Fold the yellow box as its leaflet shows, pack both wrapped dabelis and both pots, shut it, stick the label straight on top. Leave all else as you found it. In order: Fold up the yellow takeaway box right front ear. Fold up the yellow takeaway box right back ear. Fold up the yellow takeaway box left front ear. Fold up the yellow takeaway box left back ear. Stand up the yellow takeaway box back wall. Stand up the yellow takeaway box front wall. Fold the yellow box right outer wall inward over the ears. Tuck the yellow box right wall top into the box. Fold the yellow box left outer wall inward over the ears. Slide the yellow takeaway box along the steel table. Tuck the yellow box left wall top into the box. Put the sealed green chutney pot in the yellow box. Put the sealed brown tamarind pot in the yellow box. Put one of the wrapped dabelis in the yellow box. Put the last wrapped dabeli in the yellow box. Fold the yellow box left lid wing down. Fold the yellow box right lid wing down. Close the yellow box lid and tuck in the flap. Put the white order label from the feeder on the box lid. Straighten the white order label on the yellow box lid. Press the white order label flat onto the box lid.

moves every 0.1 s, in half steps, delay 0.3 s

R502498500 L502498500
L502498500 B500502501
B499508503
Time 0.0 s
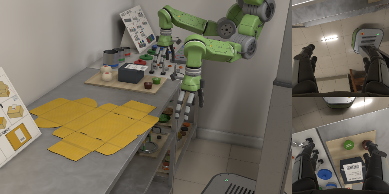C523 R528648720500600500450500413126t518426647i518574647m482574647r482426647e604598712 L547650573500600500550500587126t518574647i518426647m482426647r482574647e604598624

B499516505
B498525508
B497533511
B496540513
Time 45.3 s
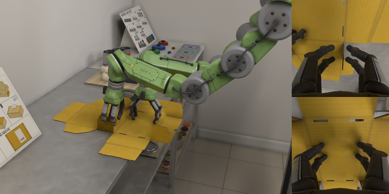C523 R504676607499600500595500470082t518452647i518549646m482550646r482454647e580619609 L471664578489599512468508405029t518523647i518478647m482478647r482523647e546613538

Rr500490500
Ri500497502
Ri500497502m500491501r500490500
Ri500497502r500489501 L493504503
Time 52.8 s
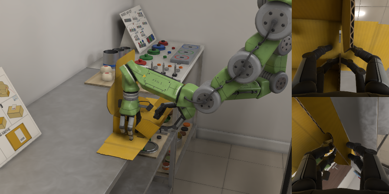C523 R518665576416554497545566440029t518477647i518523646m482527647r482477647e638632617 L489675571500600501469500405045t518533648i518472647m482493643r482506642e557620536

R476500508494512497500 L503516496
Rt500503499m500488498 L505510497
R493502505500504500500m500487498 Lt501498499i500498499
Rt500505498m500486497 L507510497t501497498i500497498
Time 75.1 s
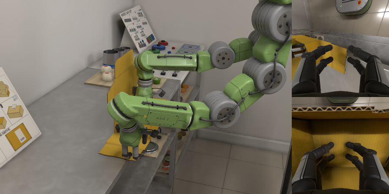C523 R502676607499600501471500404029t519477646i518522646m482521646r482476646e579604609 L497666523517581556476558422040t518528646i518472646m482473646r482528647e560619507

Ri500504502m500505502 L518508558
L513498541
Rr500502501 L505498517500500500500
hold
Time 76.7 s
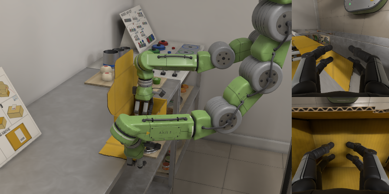C523 R502675607499600501471500404029t519477647i518522646m482523646r482477647e579604609 L501677534519574564478567429040t518528646i518472646m482473646r482528647e563624509

Rm500504502 L506422536494500501500
L509426542494500501500
L513432551494500501500
R506520501500500498500 L516438558493502503500
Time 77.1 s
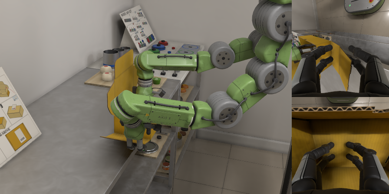C523 R502675607499600500471500404029t519477647i518522646m482523647r482477647e579604609 L501660537519578560476563426040t518528646i518472646m482472646r482529647e564620511

Ri500507502 L519446564493502503500r500498499
L522454569494502501500r500497499
Ri500508502 L524464573492500501500
L525474577491500503500
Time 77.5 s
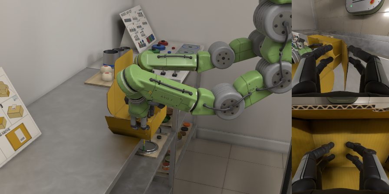C523 R502675607499600500471500404028t519477647i518522647m482523647r482477647e579604609 L503646547517582555475558422040t518528646i518472646m482472646r482530647e567614515

L527484580491500503500
Rt500499500 L527496580491500503500r500497499
L525510579489500504500
Ri500508502 L523522575487500504500r500497500
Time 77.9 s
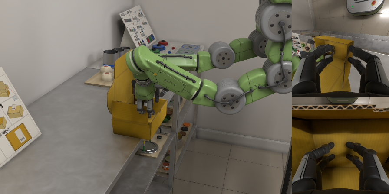C523 R502675607499600500471500404028t519478647i518522646m482523647r482477647e579604609 L508640562516585550474552419040t518528646i518472646m482472646r482529646e570612520

L520532562487500504500
Ri500509502 L513532543491500505500r500496500
L497506493500500500500r500495500
L481476446511500496500
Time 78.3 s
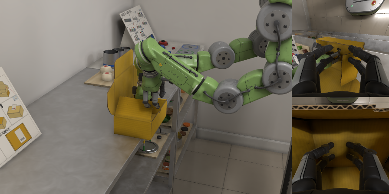C523 R502675607499600500471500404029t519477646i518522646m482523647r482477647e579604609 L513642578514590542473544414040t518528646i518472646m482472646r482530646e571614525

L472466416515500495500
Rm500504501 L470470407515500497500r500501500
L468478405513500496500r500501500
L468484407511502496500r500501500
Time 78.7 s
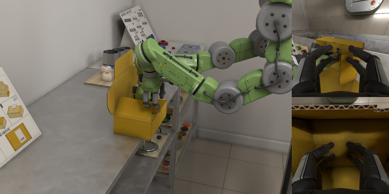C523 R502675608499600500471500404030t519477646i518523646m482524647r482478646e579604609 L512641574514589543473545415040t518528646i518472646m482472646r482525646e571615526

Ri500509503 L468492407509502495500r500502500
Rm500503501 L469496411509500497500
L479498444
Rt500500501m500503502 L492500478
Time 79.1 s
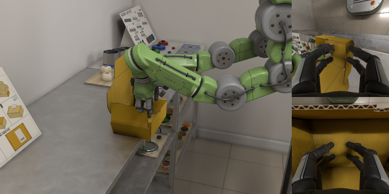C523 R502675607499600500471500404030t519477646i518523646m482524646r482478646e579604609 L506637555516584551474554420040t518528646i518472646m482472646r482526646e569609519

L500500500498500500500
Le506458501
Rr500501500 L500500502
hold
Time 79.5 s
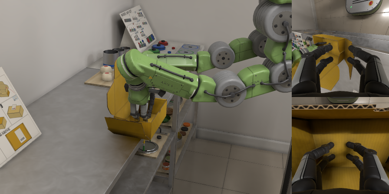C523 R502675607499600500471500404030t519477647i518523646m482523647r482477647e579604609 L503637545517582554475557422040t518528646i518472646m482472646r482528647e566604515

Rm500503501r500499500 L495500493502500498500t500504500i500497500m500496500r500504500
L482502464511500496500t500509500i500491500m500491500r500509500
L465504435519500493500t500510500i500489500m500489500r500511500
Rt499500500i500510503 L452518427524500492500r500508500e444468460
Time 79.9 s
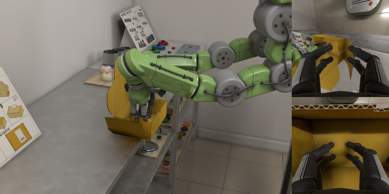C523 R502675607500600500471500404030t519477647i518523647m482523647r482478647e579604609 L503637545517582554475557422040t518528646i518472646m482472646r482528647e567603515

Rr500499500 L450536438526500492500e436480458
L452560471523500494500e440498469
Rm500503501 L457578503519500495500
L458588521517498495500
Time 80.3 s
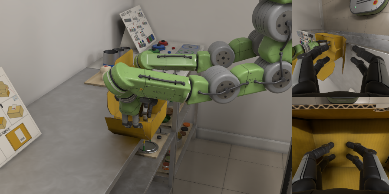C523 R502675607500600500471500404029t518477647i518523647m482523647r482478647e579604609 L496639533521573565478568431060t518538646i518462646m482462646r482538647e559598509

L459586523515498495500
L466574518513498496500
Rt500500499 L473560516511498498500
L475554514508498499500
